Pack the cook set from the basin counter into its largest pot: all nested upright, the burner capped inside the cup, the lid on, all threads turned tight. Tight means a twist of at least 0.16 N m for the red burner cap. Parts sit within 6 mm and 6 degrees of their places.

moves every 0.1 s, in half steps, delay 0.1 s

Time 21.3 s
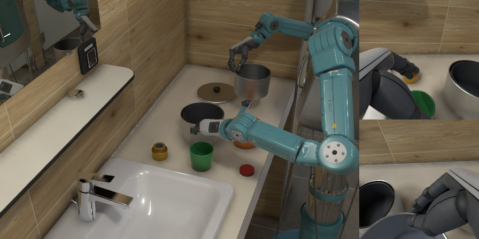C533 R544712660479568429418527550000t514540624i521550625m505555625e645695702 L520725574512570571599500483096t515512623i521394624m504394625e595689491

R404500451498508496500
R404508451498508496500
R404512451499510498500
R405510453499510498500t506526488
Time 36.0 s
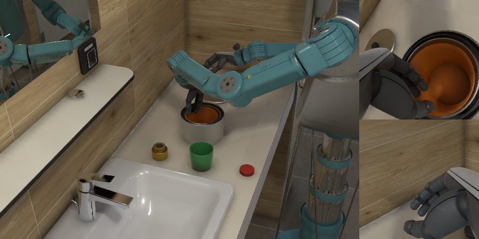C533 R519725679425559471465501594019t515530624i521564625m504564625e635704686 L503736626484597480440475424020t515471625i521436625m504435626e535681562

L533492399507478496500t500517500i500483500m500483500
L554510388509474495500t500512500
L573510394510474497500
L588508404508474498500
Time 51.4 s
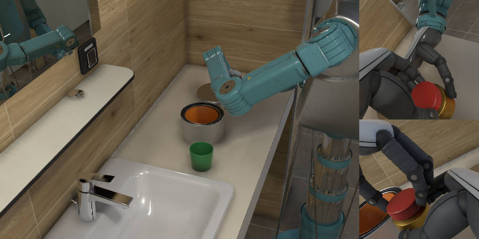C533 R542740644430538439435501576051t515514624i521580625m504581625e660712674 L542732642500600500432500426044t515483625i521425625m504424626e535682555

L500500500500608500500
L500500500500608500500
Rt501531492m500487497 L500500500498608501500
L500500500498600501500t502475494i499516496m501509497
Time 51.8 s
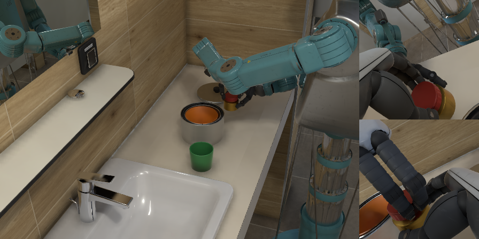C533 R542740644430538439435501576051t515514624i521580625m504581625e660712674 L541732643500600501400500496044t515483625i521425625m504424626e536675576

L500500500497560499500t500491499i500506499m500503499
L502500499497516499500t500501500i500499500m500499500
L501500497498496501500t499501500i500499500m500499500
L500500500501492502500t500501500i500498500m500498500
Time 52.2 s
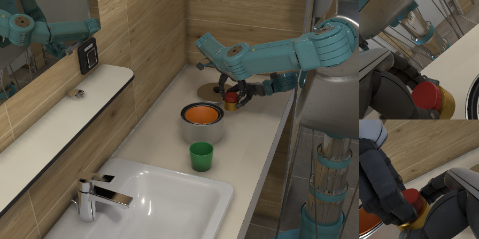C533 R542740644430538439434501576051t514514624i520580625m504581625e661712674 L542732642501600500404501530047t515485625i521423625m504423626e542670590

L501500502500490500500t500501500i500498500m500498500
L501500502500484500500t500506500i500495500m500494500e489500483
L502502499500452500500t500508499i500492500m500494500
L501500497500418500500t500505500i500494500m500496500
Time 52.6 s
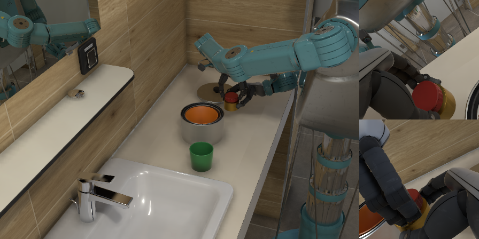C533 R543740644430538439434501575051t514514624i520580625m504581625e660712674 L542732643500600500401500511057t515490625i521418625m504417626e539671584

L501500497500400500500t500501500i500498500
L500500500500398500500e478532394
L501500502502396499500
L501500502502396499500t500499500
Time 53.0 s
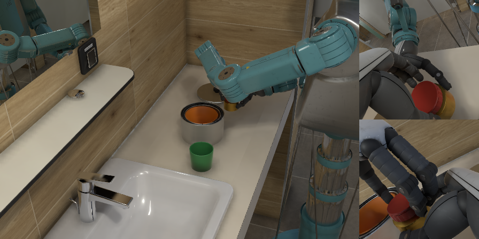C533 R542740644430538439434501575051t514514624i520580625m504581625e660712674 L542732643499600499414499449060t515491625i521416625m504416626e534677568

L500500500502396499500
L500498500502398499500
L503498501502398499500
L504500503502398499500
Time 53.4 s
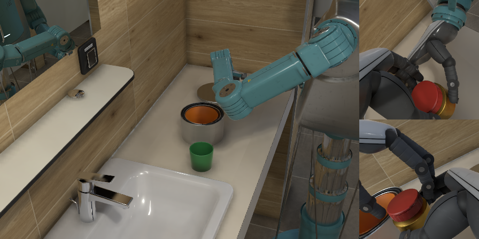C533 R542740644430538439434501575051t514514624i520580625m504581625e660712674 L542732643500600499482499402060t515491625i521416625m504416626e535683548

L501500502502396499500
L499500503503396501500
L496500502501396502500
L498500501500396500500
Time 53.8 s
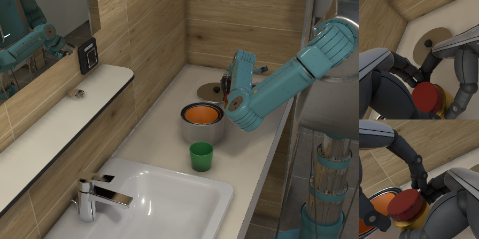C533 R542740644430538439434501575051t514514624i520580625m504581625e660712674 L542732643501600500546500411060t515491625i521416625m504416626e542691548

L498500501498396501500
L500500500498402501500t500498500i500503500m500503500
L502500499498438501500t500496500i500505500m500505500
Lt500496500i500505500m500505500
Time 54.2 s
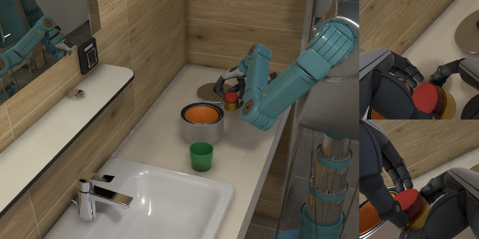C533 R542740644430538439434501576051t514514624i520580625m504581625e660712674 L542731644501600501593500463058t515490625i521417625m504417626e554701561

L499502498498496501500t500496500i500505500m500505500
Lt500496500i500505500m500505500
Lt500496500i500505500m500506500
Lt500501500i500505500m500502500
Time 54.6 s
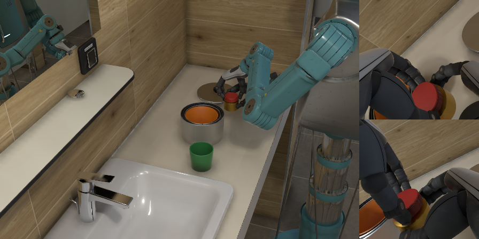C533 R542740644430538439434501575051t514514624i520580625m504581625e660712674 L541732643500600501594500467048t515486625i521423625m504424626e556701564

Lt500494499i500503499m500502499
Lt501481497i499510498m500505498
Lt502469493i499516496m500509497
Rt504532493i501478496 Lt502468492i499519496m500511497
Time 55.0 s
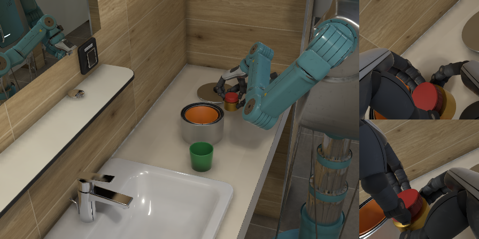C533 R542740644430538439434500576051t514514624i520580625m504581625e660712674 L541732643500600500594500467045t515485624i521425625m504424625e556701564

Lt502468492i499521495m500513497
L500500500
hold
hold
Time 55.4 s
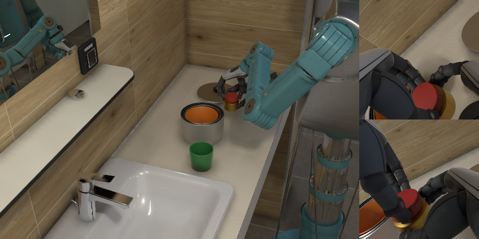C533 R542741644430538439434501576051t514514624i522579625m504581625e660712674 L542732643500600500594500467044t515484624i521426625m503425625e556701564

L500502500500544500500
L501502502500588500500e447472433
L501500497500606500500
L501502497500606500500
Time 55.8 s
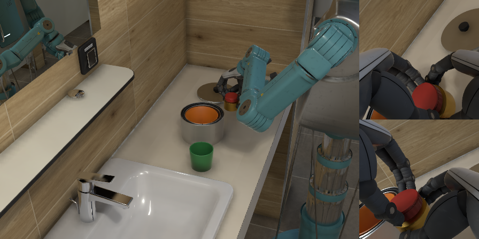C533 R542741644430538439435501576051t514514624i522579625m504581625e660712674 L542732643500600500573500432044t515485625i521426625m503426625e551699557

L502502499500608500500
Rt505533492 L502502499499608498500
L499502498501604497500
L498502496501602497500
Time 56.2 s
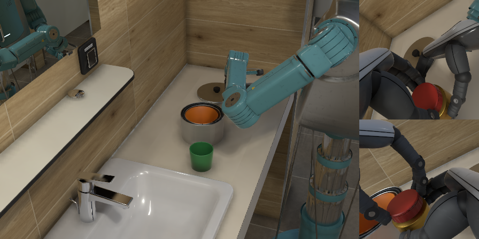C533 R542741644430538439435501576051t514514624i522579625m504580625e660712674 L542732643500600499504499400044t515485625i521426625m503426625e539688548

L496502497501602497500
L497502499501602497500
L497502499500604500500t500467491m501511497
L499502498500606500500
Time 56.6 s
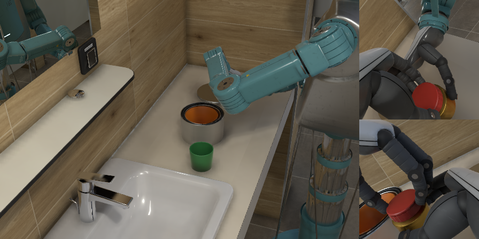C533 R542741644430538439435501576051t515514624i522579626m504580625e660712674 L542732643500600500435500424044t516485625i521426625m503426625e533679554

L500502500500608500500
L498502501500608500500
L498502501500608500500
L500502500498604501500t499472493i500517496m501509497
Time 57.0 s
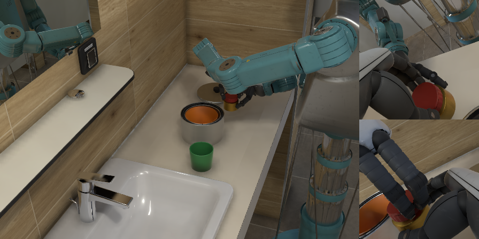C533 R542741644430538439435501576051t516514624i522580626m504580625e660712674 L542732642500600501400500492043t516484624i521426625m504426625e535674575

L500502500498570501500t499488498i500507499m500504499e531468576
L500502500498524501500t500501500i499500500m500501500
L499502498498498501500i499499500m500499500
L499502498500492500500t500502500i500499500m500499500
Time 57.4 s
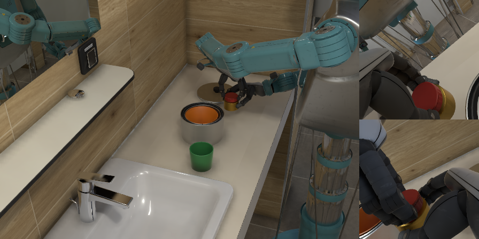C533 R542741644430538439435501576051t516514624i522580626m504580625e660712674 L542732643500600500405500530046t516486624i521424625m504424626e541668590

L500502500500490500500t500502500i500498500m500498500
L501502502500488500500t500504500i500496500m500496500
L501502502500462500500t500506500i500492500m500492500
L500500500500428500500t500504500i500492500m500494500
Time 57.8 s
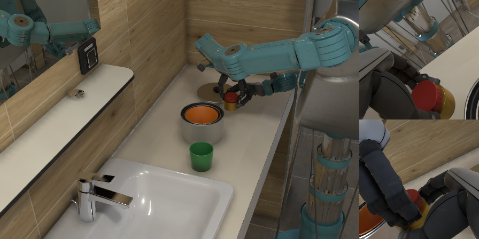C533 R542740644430537439434501575051t516514624i522579626m504580625e660712674 L542732643500600500402500521053t516489624i521421625m504421626e540669588

L501500497500406500500t500501500i500496500e464528401
L501500497500402500500
L502498499502402499500i500501500
L501498502502402499500i500501500
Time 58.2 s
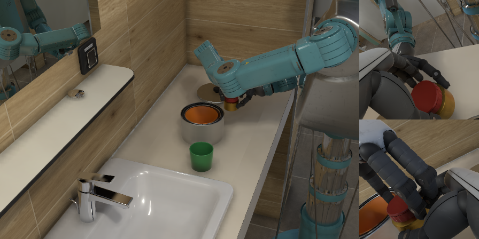C533 R542740644430538439434501575051t516514624i522579626m504580625e660712674 L542732642499600499410499456060t516491624i521415625m504416626e533674570

L501498502502402499500
L503500501502402499500
L503500501502404499500
L501500502502406499500
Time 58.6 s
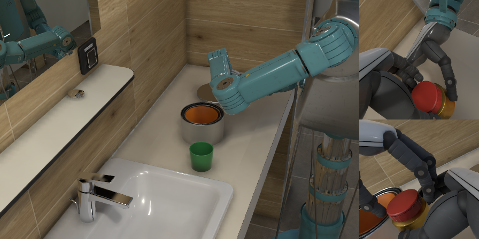C533 R542741644430538439434501576051t516514624i522579626m504580625e660712674 L542732643499600499462499408060t516491624i521416625m504416626e532678552

L501500502502404499500
L498500501502404499500t500499500i500501500m500501500
L496498502502430499500t500495500i500505500m500505500
L499498503501468502500
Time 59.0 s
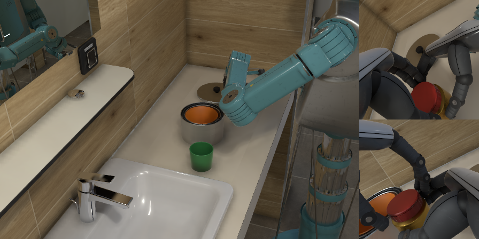C533 R542740644430538439434501575051t516514624i522579626m504580625e660712674 L542732643501600500528500404059t516490624i521416625m504417626e537685547

L498500501t499495500i500505500m500505500
Lt499501500i500505500m500505500
Li500505500m500505500
Li500505500m500505500
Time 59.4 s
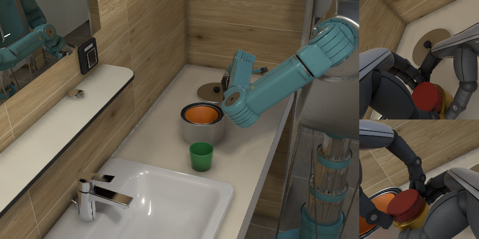C533 R542740644430538439434501576051t516514624i522579626m504580625e660712674 L542732643500600500535500406050t515487624i521423625m504423626e539688548

Li500505500m500502500
Lt501491499i500504499m500503499
Lt501479497i500511498m500506498
Lt502468493i499518495m500510496
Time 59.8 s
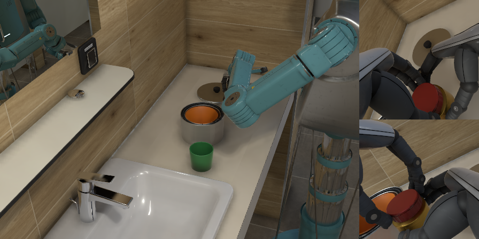C533 R542740644430538439434500575051t516514624i522579626m504580625e660712674 L542732643500600500535500406047t515488624i521426625m504426625e539688548

Lt502468493i499519495m500510497
Lt503467492i499521494m500513496
Li500521495
L500500500m501512497
hold
L502502499499532498500
